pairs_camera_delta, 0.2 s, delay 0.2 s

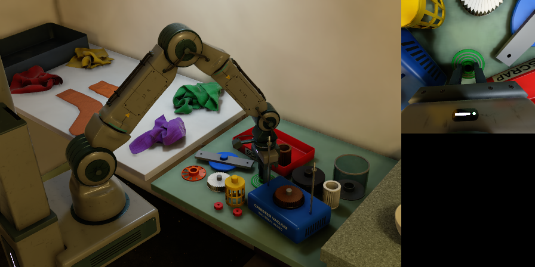R 200 139 1615, 5 84 54, -26 -51 82, 27. Base. Camera 1792, -5 -84 -54

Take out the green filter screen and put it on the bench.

position x=+0 y=+0 z=+0 grip=+16 | base forward=+0 left=+0 turn_left=+0.0
